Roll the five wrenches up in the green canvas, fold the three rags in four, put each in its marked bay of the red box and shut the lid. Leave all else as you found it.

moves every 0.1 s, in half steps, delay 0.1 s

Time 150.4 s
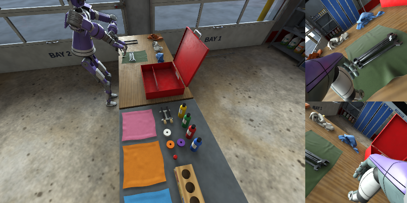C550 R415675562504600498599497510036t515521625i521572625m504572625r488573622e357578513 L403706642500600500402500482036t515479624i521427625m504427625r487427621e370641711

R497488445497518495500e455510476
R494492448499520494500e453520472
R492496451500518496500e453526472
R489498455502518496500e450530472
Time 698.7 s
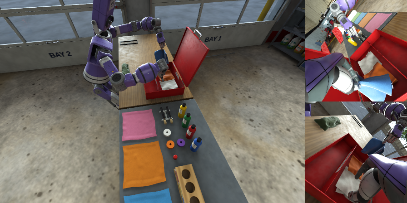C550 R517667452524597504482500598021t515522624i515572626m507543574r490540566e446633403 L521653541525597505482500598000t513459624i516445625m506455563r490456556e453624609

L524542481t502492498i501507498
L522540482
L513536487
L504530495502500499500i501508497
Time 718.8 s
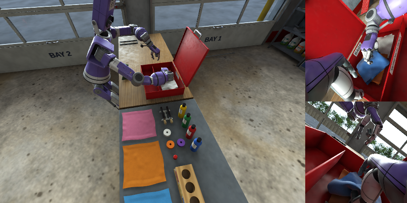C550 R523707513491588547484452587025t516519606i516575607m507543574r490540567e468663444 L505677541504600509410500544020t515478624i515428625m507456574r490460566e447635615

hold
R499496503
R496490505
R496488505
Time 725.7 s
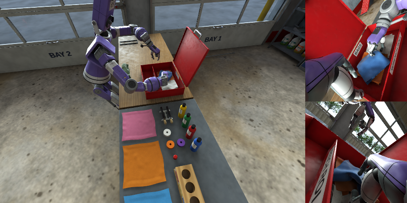C550 R526709502513588546511453587025t516519606i516575607m507543574r490540567e456665427 L506677541504600509410500544020t515478624i515428625m507456574r490460566e447635615

R502500515
R502502515
R502500515
R502500515
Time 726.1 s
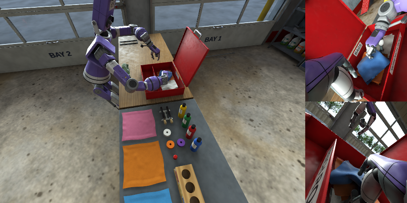C550 R527710506513588546511453587025t516519606i516575607m507543574r490540567e458665429 L505677541504600509410500544020t515478624i515428625m507456574r490460566e447635615

R503500517
R504500514
R508500509
R513502502
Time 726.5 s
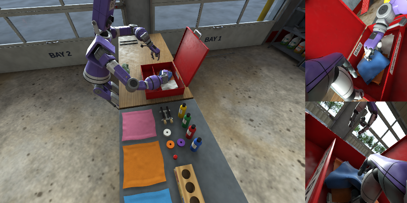C550 R527710509513588546511453587025t516519606i516575607m507543574r490540567e459666431 L505677541504600509410500544020t515478624i515428625m507456574r490460566e447635615

R517502497
R519500496
R518500499
R516500500
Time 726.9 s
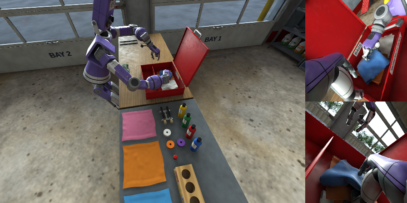C550 R531710509513588546511453587025t516519606i516575607m507543574r490540567e461666434 L506677541504600509410500544020t515478624i515428625m507456574r490460566e447635615

R517500497
R516500495
R517500497
R517500497
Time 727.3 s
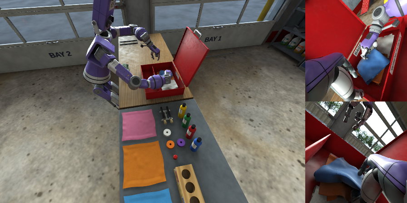C550 R534710509513588546510453587025t516519606i516575607m507543574r490540567e463666437 L505677541504600509410500544020t515478624i515428625m507456574r490460566e447635615

R517500497
R514500496
R516500495
R517500497
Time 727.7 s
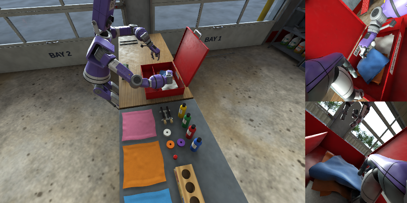C550 R538710508513588546510453587025t516519606i516575607m507543574r490540567e465665440 L506677541504600509410500544020t515478624i515428625m507456574r490460566e447635615

hold
hold
hold
hold
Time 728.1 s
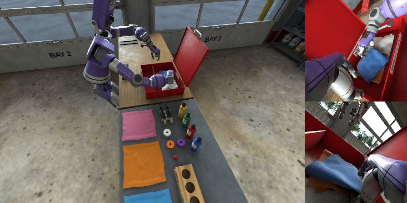C550 R540710508513588546510453587025t516519606i516575607m507543574r490540567e467664442 L505677541504600509410500544020t515478624i515428625m507456574r490460566e447635615

R505500497
R510500494502500499500
R513500494
R511500496
R510500494
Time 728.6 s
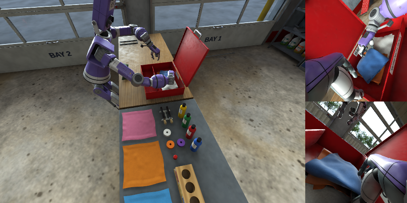C550 R542710507513587547510452587025t516519606i516575607m507543574r490540567e468664444 L505677541504600509410500544020t515478624i515428625m507456574r490460566e447635615

R509500492500502500500
R508498490
R506498487
R505498485
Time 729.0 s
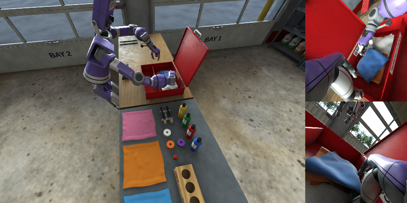C550 R544710505514587547511452587025t516519606i516575607m507543574r490540567e469663445 L505677541504600509410500544020t515478624i515428625m507456574r490460566e447635615

R504498484
R502498485
R503498482
R504498484
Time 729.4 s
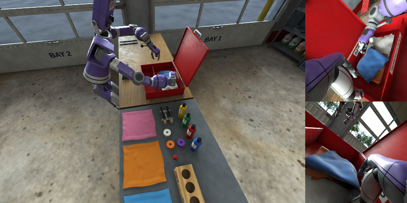C550 R545709502514587547511452587025t516519606i516575607m507543574r490540567e469662445 L506677541504600509410500544020t515478624i515428625m507456574r490460566e447635615

R502496485
R500488484e500488488
R497480483e495488477
R494478483
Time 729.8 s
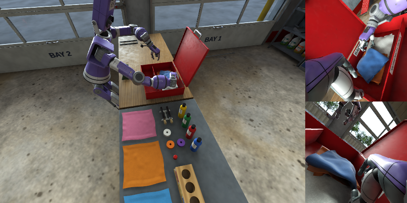C550 R545708498514587547511452587025t516519606i516575607m507543574r490540567e470660444 L506677541504600509410500544020t515478624i515428625m507456574r490460566e447635615

R492480484
R494476483
R491474482
R476464487493508504500
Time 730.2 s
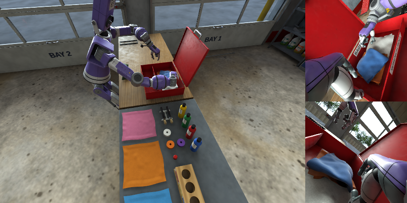C550 R544703494514587546511452587025t516519606i516575607m507543574r490540567e468659438 L505678541504600509410500544020t515478624i515428625m507456574r490460566e447635615

R459454490485516507500t500499500i500501500
R447448490484520508500
R446446493484520508500t500498500i500501500
R445444494484520508500t500499500e467440434
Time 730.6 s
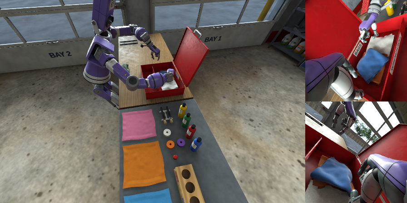C550 R536694491515592537522461589026t516519606i516575607m507543574r490540567e460654422 L505677541504600509410500545020t515478624i515428625m507456574r490460566e447635615

R445444494484520508500t500499500i500501500
R446446493484520508500
R449448493485518509500
R467468496490512506500
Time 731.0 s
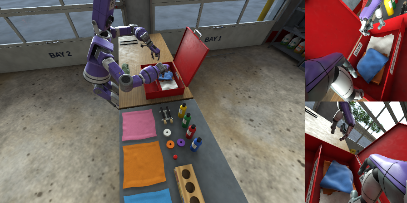C550 R524682488515596521538474589027t516517606i516576607m507543574r490540567e453642410 L506678541504600509410500544020t515478624i515428625m507456574r490460566e447635615

R490490499
R500500500499500503500
hold
hold
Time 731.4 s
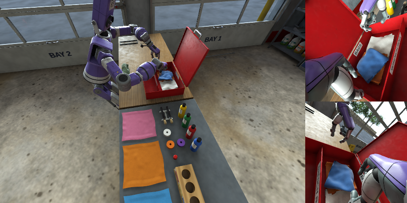C550 R520678488514598516543480588028t516517606i516576607m507543574r490540567e451638407 L506678541504600509410500544020t515478624i515428625m507456574r490460566e447635615

hold
Lt500503501i500496501
Lt500513502i499485502
Lt500524501i500476501
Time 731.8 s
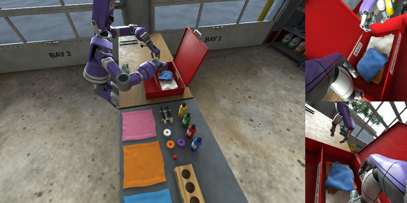C550 R520678488513598516543480588028t516517606i516576607m507543574r490540567e452638408 L505677541504600509410500544024t515480625i515425626m507456574r490460566e447635615

Lt501528498i501475498
Lt501521497i501482497
hold
Li500496499
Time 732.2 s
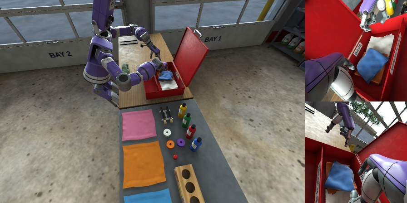C550 R520678488513598516543480588028t516517606i516576607m507543574r490540567e452638408 L505677541504600509410500544065t515508624i515398625m507456574r490460566e447635615

hold
hold
B493500500
B479500500
B464500500
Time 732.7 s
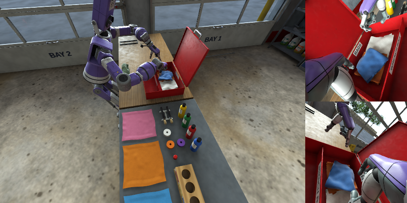C550 R519678487513598516543480588028t516517606i516576607m507543574r490540567e451638407 L505678541504600509410500544071t515512623i515394624m507456574r490460566e446635615

B452500500
B445500500
B443500500
B447500501
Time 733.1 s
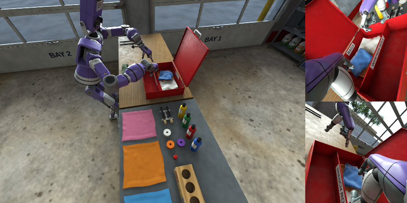C550 R497678483513598516543480588028t516517606i516576607m507543574r490540567e432638404 L482677537504600509410500545071t515512623i515394624m507456574r490460566e427635611

B454500501
B466500500
B482500500
hold
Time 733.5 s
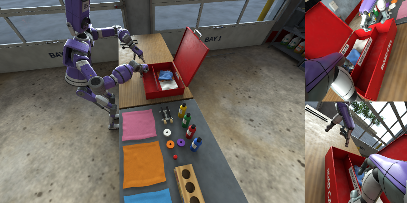C550 R478677480514598516543480588028t516517606i516576607m507543574r490540567e412638400 L463677534505599509410501544071t515512623i515394624m507456574r490460566e406635608

hold
hold
hold
hold
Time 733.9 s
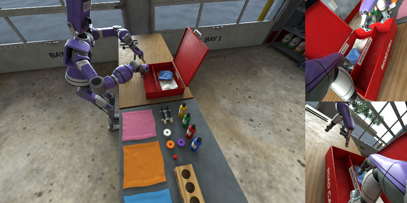C550 R480678480513598516543480588028t516517606i516576607m507543574r490540567e411638400 L465678534504600509410500544071t515512623i515394624m507456574r490460566e405635607

hold
hold
hold
R500484500e498504504 L500484500e494512494
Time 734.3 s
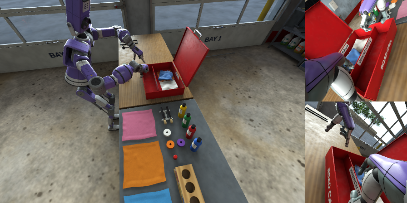C550 R479678480513598516543480588028t516517606i516576607m507543574r490540567e411638400 L464678534504600509410500544071t515512623i515394624m507456574r490460566e405635607

R500462500501500497500e492502510 L500462500501500497500e486516485
R500446500500500496500e488492514 L500446500500500496500e479504480
R500446500e488488519 L500448500501500497500e477496477
R500454500500500500500e490490522 L500456500e476494472
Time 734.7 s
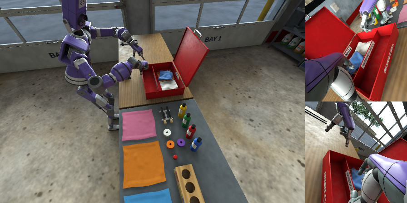C550 R479668480516597516542479588028t516517606i516576607m507543574r490540567e409638402 L464668534507599509410502545071t515512623i515394624m507456574r490460566e403636605

R500468500e488492526 L500468500501500502500e472496470
R500494500499500503500e489502528 L500492500500500504500e472506470
R500512500499500505500e495514522 L500510500e482520478
R498514501e499514510 L500514500499500503500
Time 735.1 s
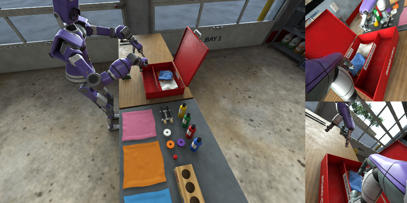C550 R479663480514598516542479588028t516517606i516576607m507543574r490540567e406636407 L464662534505599509410500545071t515512623i515394624m507456574r490460566e397635598

hold
hold
hold
R477508523499506503500t499497502i499503502 L482508516497498499500t500495501i500504501
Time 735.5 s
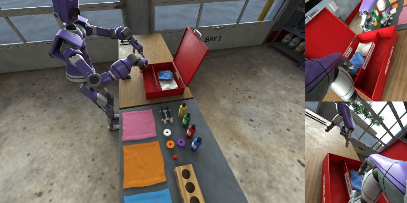C550 R479664480513598516543480588028t516517606i516576607m507543574r490540567e406638409 L464664534504600509410500545071t515512623i515394624m507456574r490460566e396638597

R453516547497510507500 L462520530494496501500
R444516557497512507500t499496504i499505505 L456524536495494503500i500504501
R444516557498512508500t500497504 L456522536495494503500
R447518555498512508500t500496506i500504506 L458524535495496503500
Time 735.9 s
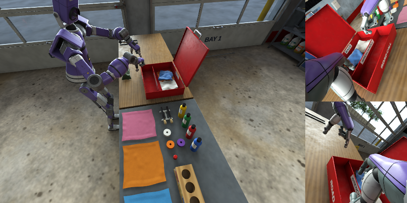C550 R469667490510599513550484585034t515514610i515581612m507543574r490540567e405640409 L457668540503600506409500541064t516507624i515399625m507456574r490460566e390640603

R445520556498512508500t500497504i500502503 L458524535493496504500t500499500i500501500
R445518556498512508500t500495507i500504506 L458524535492496502500
R445518556498512508500t500498503i500501503 L456524536494496501500i500501500
R445518556497512507500t500496507i500502507 L455524534495494503500t499500500
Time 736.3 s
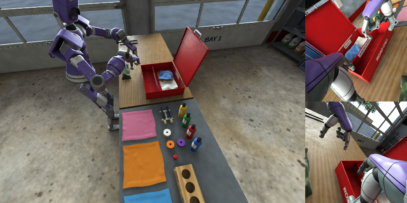C550 R457672502505599511559488580042t515508617i515586618m507543574r490540567e406644413 L447674547501600500408501539062t516506624i515400625m507456574r490460566e379643612

R446520554497510507500t500498503i500501503 L458524530495494503500t499499500
R447532551500510507500t500496505i500504505 L459532520495496503500
R449542547500512507500t500499502 L459540509495498503500i500501500
R450546544500512507500t499495502i500505502 L457542502495498503500
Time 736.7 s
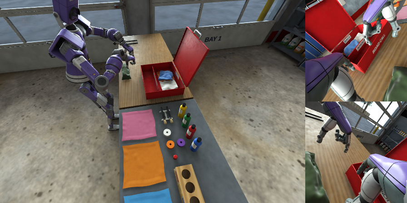C550 R444678513500600509566493575047t515504623i515590624m507543574r490540567e407652421 L437680552499600496406501535061t515505624i515401625m507456574r490460566e366643618

R450548544500512507500t500498501i500501501 L457540502494496501500t500499500
R451548546499512505500t501495501i500504500 L457542502494496501500
R451546546499512505500t500498500i500501500 L457542502495498503500i499501500
R450548544500514507500t500495500i500504500 L457542502495498503500
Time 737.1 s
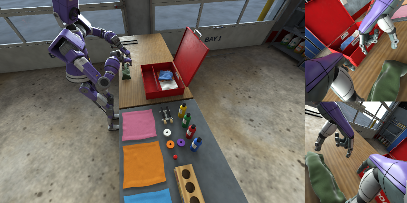C550 R433689523496600509573497568054t515500624i515594625m507543574r490540567e404661430 L427690553498600492406501533060t515504624i515402625m507456574r490460566e357644621

R455544541500512507500 L462538502494496501500
R472528526 L475524501
R491508508500502500500
hold
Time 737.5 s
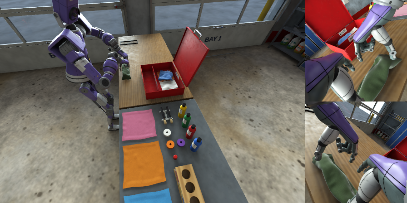C550 R425696530492599509578500563059t515496624i515597625m507543574r490540567e399669438 L421696553497599489405501531059t515504624i515403625m507456574r490460566e349645623

hold
hold
hold
R498512501t500499500i500502500 L500512500t500501500i500498500
R498524501t500497500i500503500 L499524498t500502500
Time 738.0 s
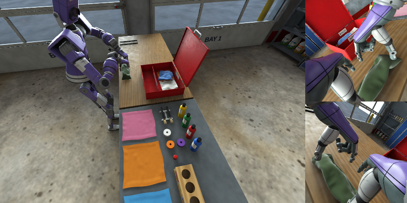C550 R425696530493599509578500562059t515496624i515597625m507543574r490540567e399669438 L421696553497599489405501531059t515504624i515403625m507456574r490460566e349645623

R497526502i500503500 L498526497501502502500t500503500i501497500
R496526500t500498500i500502500 L496528498
R497528502t500498500i500502500 L497528499t500503500i500498500
R497528502 L499526498
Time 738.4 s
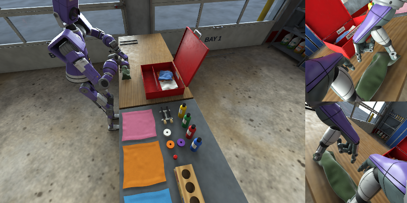C550 R424701531493599509578500562064t515493624i515601625m507543574r490540567e396670438 L420702552496599489405500532064t515507624i515399625m507456574r490460566e349647621

R497522502 L499522498t500501500
R500518500e500500496 L500520500
R502520499 L500520500
R500520500 L500520500
